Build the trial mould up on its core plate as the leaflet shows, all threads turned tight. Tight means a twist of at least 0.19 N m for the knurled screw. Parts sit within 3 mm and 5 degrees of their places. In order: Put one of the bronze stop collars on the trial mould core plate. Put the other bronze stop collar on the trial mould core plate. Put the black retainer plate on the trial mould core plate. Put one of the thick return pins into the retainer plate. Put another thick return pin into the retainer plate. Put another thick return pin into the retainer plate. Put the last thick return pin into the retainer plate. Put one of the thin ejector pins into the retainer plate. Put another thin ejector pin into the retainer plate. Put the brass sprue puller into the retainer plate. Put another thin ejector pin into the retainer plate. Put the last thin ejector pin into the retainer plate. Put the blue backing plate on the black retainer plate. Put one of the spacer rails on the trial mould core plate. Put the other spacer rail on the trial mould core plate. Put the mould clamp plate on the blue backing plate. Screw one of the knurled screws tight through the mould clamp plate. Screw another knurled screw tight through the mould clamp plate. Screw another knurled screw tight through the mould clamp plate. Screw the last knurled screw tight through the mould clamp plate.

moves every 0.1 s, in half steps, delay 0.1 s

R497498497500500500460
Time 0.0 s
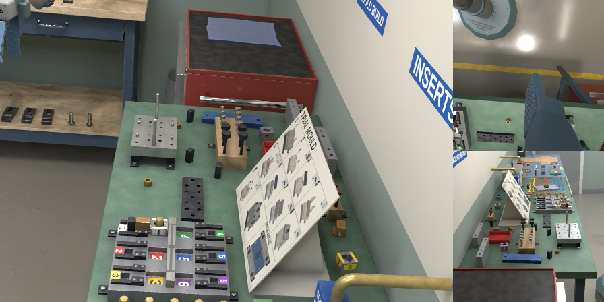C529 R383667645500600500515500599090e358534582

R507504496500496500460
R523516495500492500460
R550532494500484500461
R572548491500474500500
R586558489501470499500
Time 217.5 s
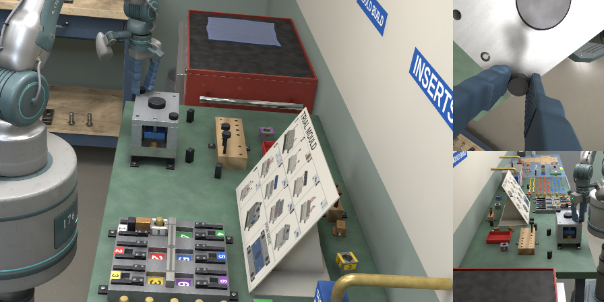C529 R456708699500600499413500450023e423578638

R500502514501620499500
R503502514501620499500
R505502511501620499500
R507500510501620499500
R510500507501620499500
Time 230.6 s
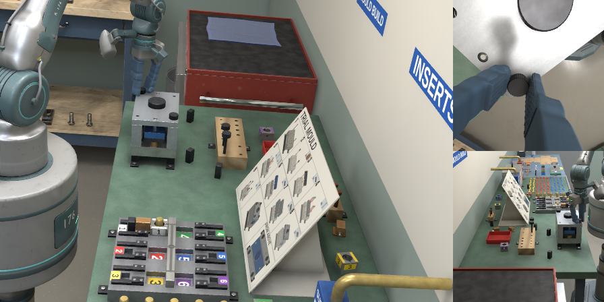C529 R455709699493600494415491449024e426580640

R498496516503622500500
R501496516503622500500
R505496514503620500500
R507496513501620499500
R511496512501620499500
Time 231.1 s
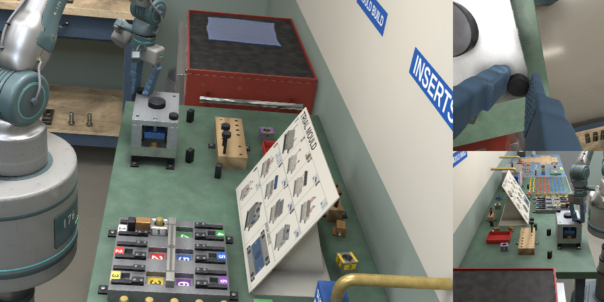C529 R455709702492600504416492554024e426579638

R513496507501620499500
R515496505501622499500
R516496502501622499500
R516496499501620499500
R514496495501620499500
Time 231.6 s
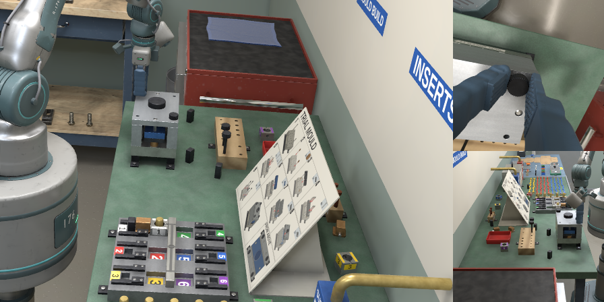C529 R458709704500600508512492599024e425578637

R513496490501620499500
R512496489499620499500
R509496486499620499500
R506496486500614500500
R503496489501582499500
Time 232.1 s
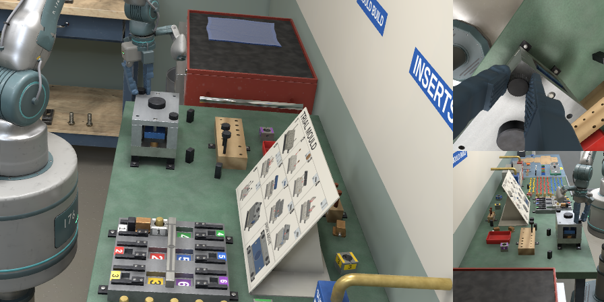C529 R461709702508600503594492533024e424578638

R500496492500544500500
R500496494500516500500
hold
hold
R500496497499500499510
R500496497499500499508
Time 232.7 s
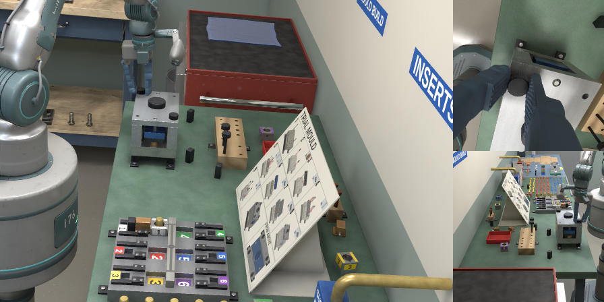C529 R461709701508600501600492504024e424579638

hold
hold
R497498503500474500500
R498498510500426500500
R498498513500392500500
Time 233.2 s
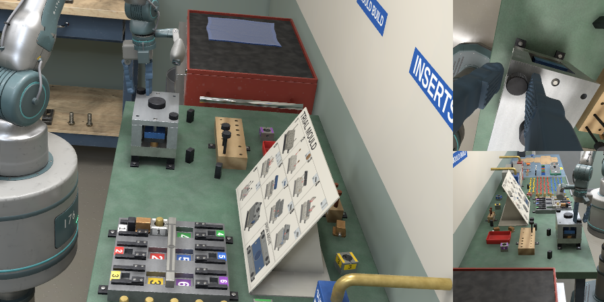C529 R462709702509600501598491519032e424579638

R494498511500382500500
R487498510501380501500
R483498508501380501500
R482496504501380499500
R480496502501380499500
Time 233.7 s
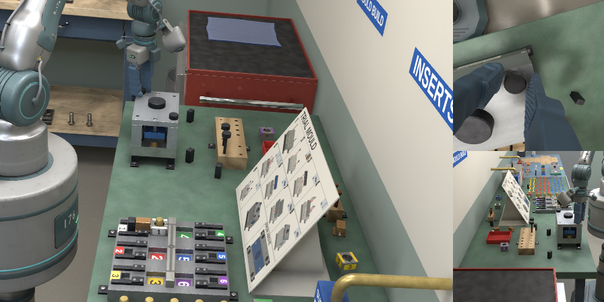C529 R460709705503600507538492592032e425579638

R480498497501382501500
R482498493501382501500
R485498490500380500500
R486496486500380500500
R488498484500380500500
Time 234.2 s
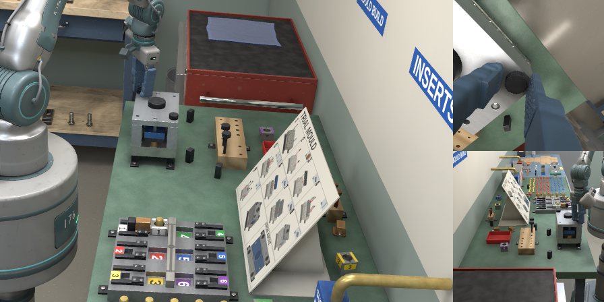C529 R456709704495600506434492575032e425579638

R492498483500380500500
R496498482500382500500
R499498482499382501500
R503498480499380499500
R506498483499380499500
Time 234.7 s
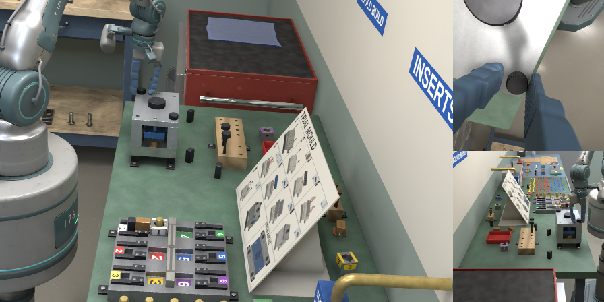C529 R455709700492600497408491463032e425580639

R509498486500382500500
R512498489500382500500
R516496493499380499500
R516496496499380499500
R514498500499382499500
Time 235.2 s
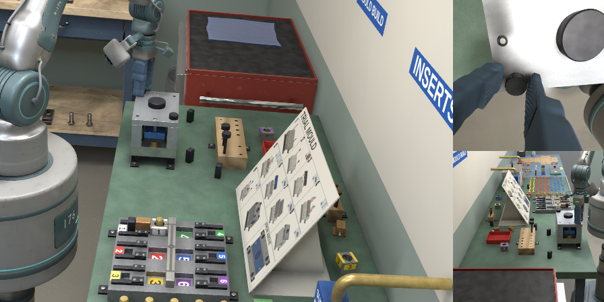C529 R458709697498600492482492402032e425580639

R511498503500382500500
R508498506500402500500
R501498507501440499500
R496498504500474497468
R494496503500492497500
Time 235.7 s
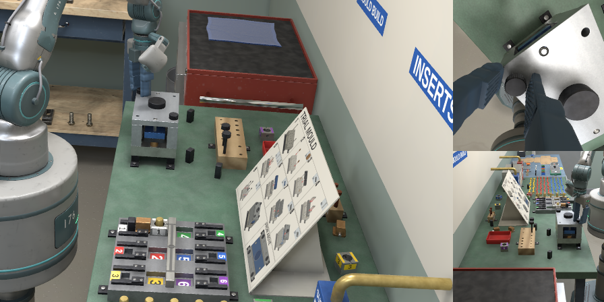C529 R461709698505600493567492426032e424580639

R497498500500498500500
hold
hold
hold
R496496499500528500500
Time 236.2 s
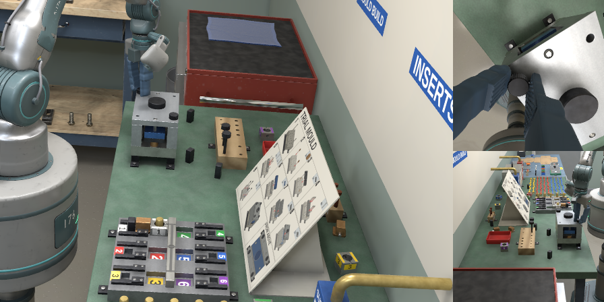C529 R460709699506600493570491429023e424580640

R492496494501576499500
R489496494503608500500
R486496497501618501500
R486496500501620501500
R486496503500622500500
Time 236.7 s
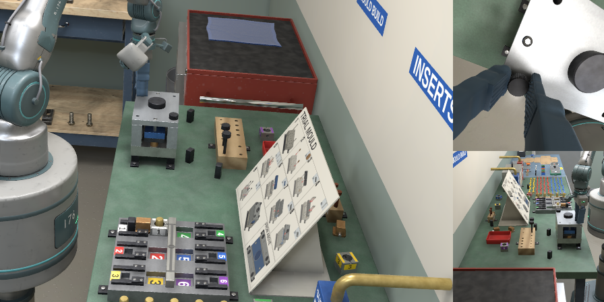C529 R459709698501600491509491401023e425580640

R486496505500620500500
R489496508501620499500
R490496513503620500500
R493496513503620500500
R495496515503620500500
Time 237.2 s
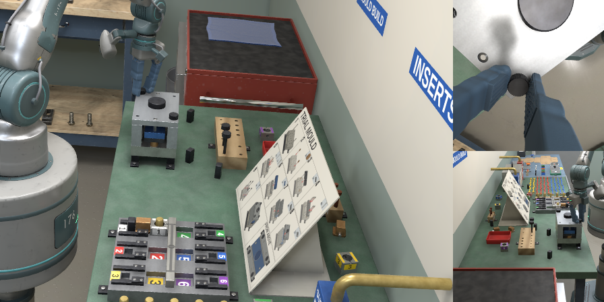C529 R455709699493600495415491449023e426580640

R498496516501622499500
R503496514501622499500
R505496514501620499500
R508496511501620499500
R513498510501620499500
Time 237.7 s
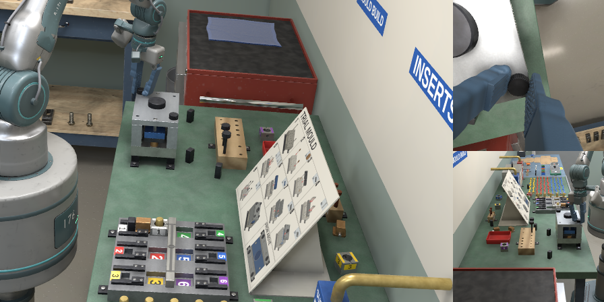C529 R455709703493600505423491564023e426579638

R513498507501620499500
R515498505500620497500
R514498500500620497500
R514498497501620499500
R514496495501620499500
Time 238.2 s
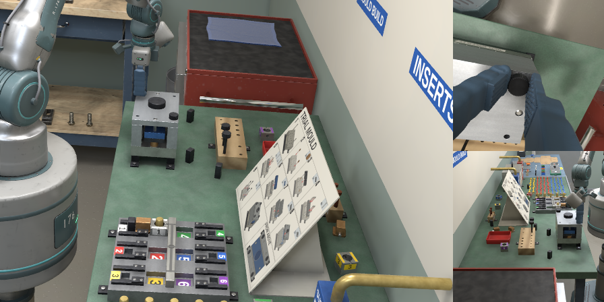C529 R459709704502600508524492597023e424578637

R513496490500618500500
R510496487500620500500
R509496486500620500500
R504496487500598500500
R502496490500560500500
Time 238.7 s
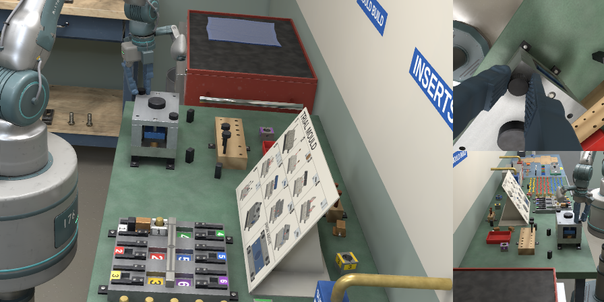C529 R461709702508600503594491532023e424578638

R500496494500528500500
hold
hold
hold
R500496497500500500510
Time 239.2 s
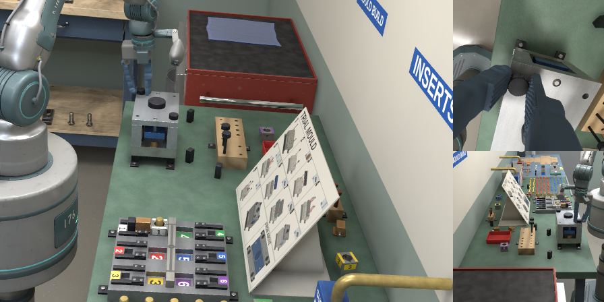C529 R461709701509600501600491504023e423579638

R500496497500500500509
hold
hold
R499498501500474500500
R500498508499426499500
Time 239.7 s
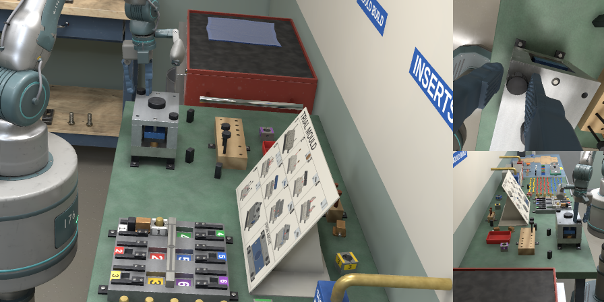C529 R462709701509600501599491506032e424579638

R498498513499392499500
R493498513500382500500
R487498510501380501500
R483498508501380501500
R480496505501380499500
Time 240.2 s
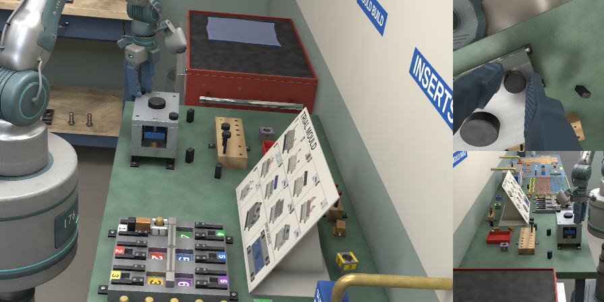C529 R460709704504600507548492587032e424579638

R480496502501380499500
R480498497500380500500
R483498491500380500500
R483498488500380500500
R486496486500380500500
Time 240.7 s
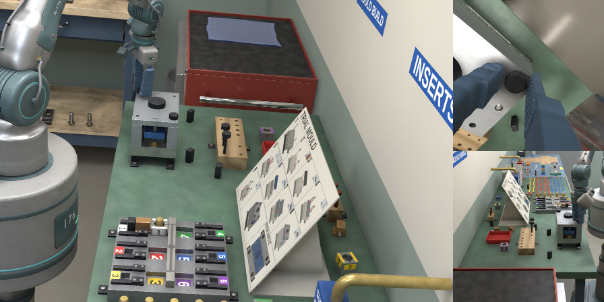C529 R456709704495600506433492574032e425579638

R488498484499382501500
R492498483499382501500
R496498482500380500500
R500498480500380500500
R502498482500380500500
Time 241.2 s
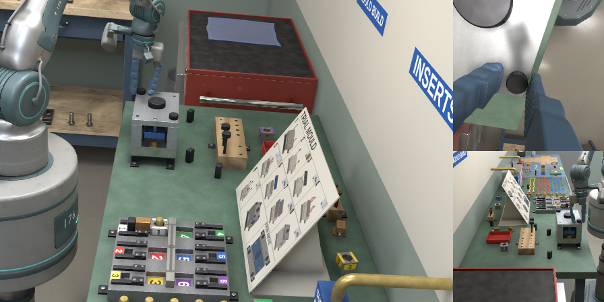C529 R454709700492600499402492484032e425579639

R506498483499382501500
R510498487499382499500
R513498490499380499500
R511496495500402500500
R507496502500442500500
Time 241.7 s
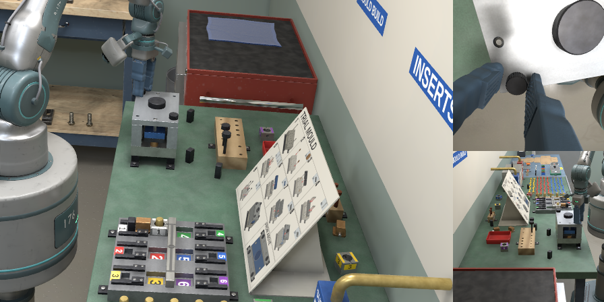C529 R457709697497600492470491405032e425580639

R503498503499474499468
R497498503499490499500
hold
hold
hold
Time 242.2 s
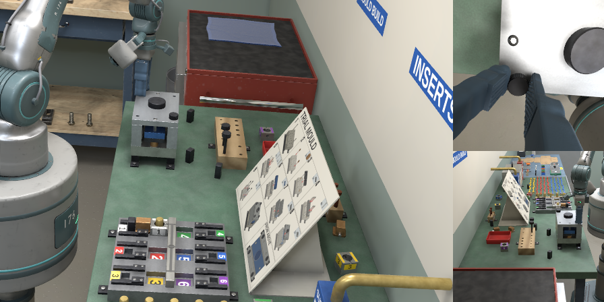C529 R458709698499600490489490401024e425580640

hold
R494498503503528500500
R490498504503576500500
R487498507501608499500
R487498510501618499500
R490498513503620500500
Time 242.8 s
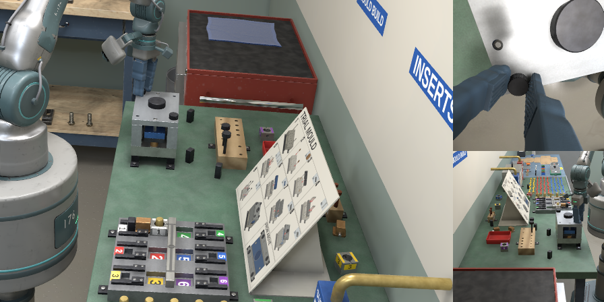C529 R457709698495600492446491416024e426580640

R491498514503622500500
R495498515501622499500
R498498516501620499500
R503498517501620499500
R505498514501620499500
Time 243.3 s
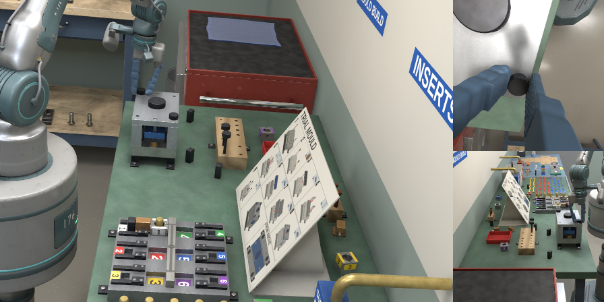C529 R455709701491600500401491510024e426580639

R510498513503622497500
R511498512503622497500
R513498507501620499500
R515498505501620499500
R516498502501620499500
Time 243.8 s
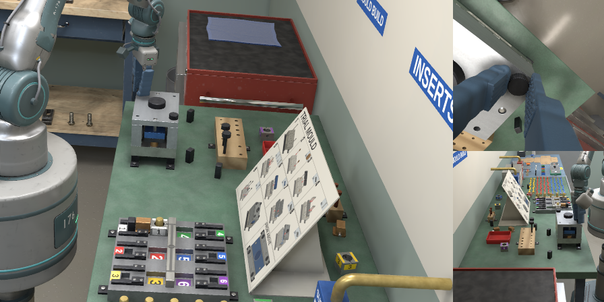C529 R457709704496600508465492593024e425579637

R514498497501620499500
R514498495501620499500
R513498490500622500500
R509498489500622500500
R504498490501622499500
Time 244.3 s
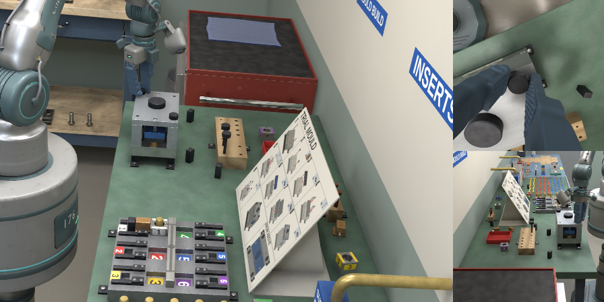C529 R461709703505600506567492574024e424578637

R500498492500600497500
R500498494500560497500
R500498497500530500500
R500498497501518499500
R500498497501514499500
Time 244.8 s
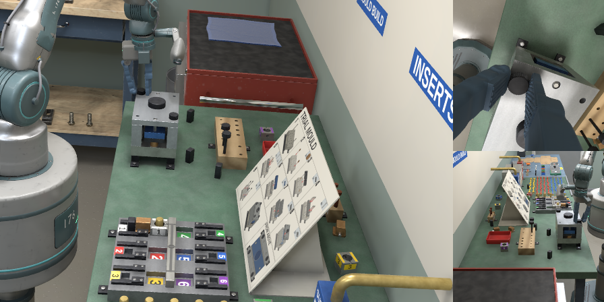C529 R461709701508600500599492511024e424579638

R499498499501510499500
R499498499500508500500
hold
hold
R500498500501502499510
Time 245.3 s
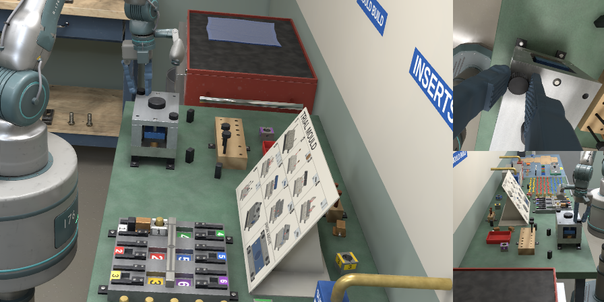C529 R461709701509600500599492505024e424579639

R500498500501502499507
hold
hold
R497496497
hold
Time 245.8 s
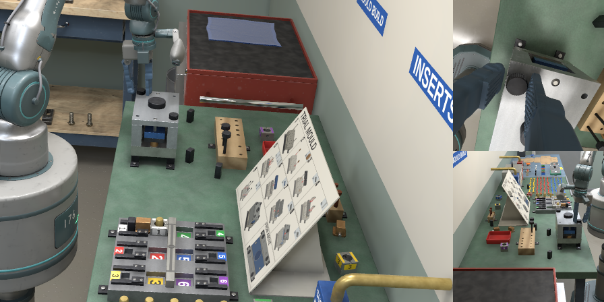C529 R462709701509600500599491505031e424579638

R500496497
hold
hold
hold
R499476499
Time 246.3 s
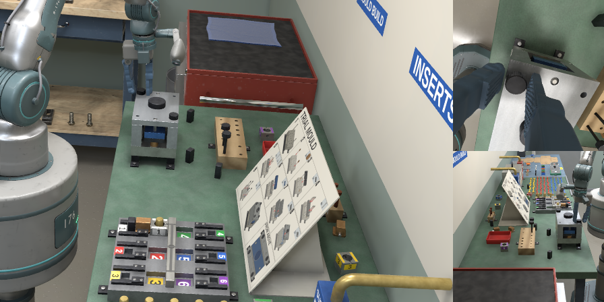C529 R462708701509600500599491504031e424579638

R500456497500498500500
R510446493501482501500
R526450489500460503500
R546462484499438501500
R556480480499424501500
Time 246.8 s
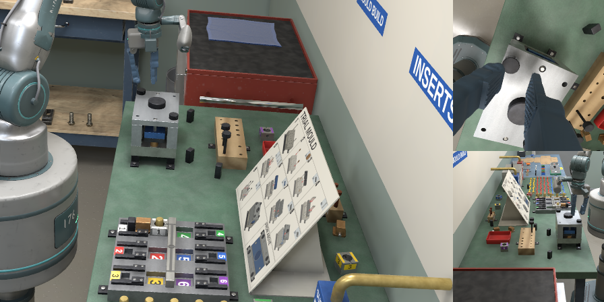C529 R466698700507600502597492525031e423575633

R560492478499418501500
R560500478499416501500
R560506478499414501500
R561510477497414500500
R561512477497414500500
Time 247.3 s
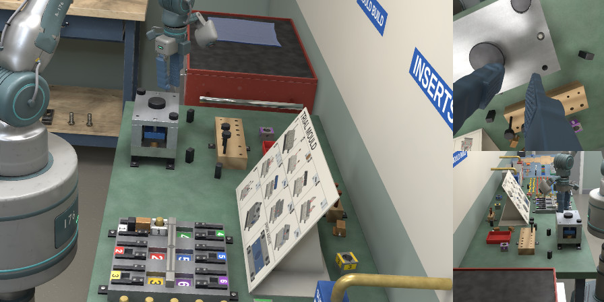C529 R483698694502600504552495585031e431577630

R560514476497414500500
R561516477499414499500
R560516478499416499500
R560518478497416497500
R561520477497414497500
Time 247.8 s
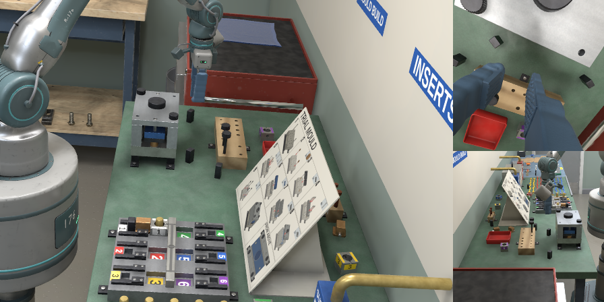C529 R502703688499600502467497594031e445584632

R561524477497414497500
R560528476497418497500
R551532478499430499500
R540532484499444499500
R523526492500466497500
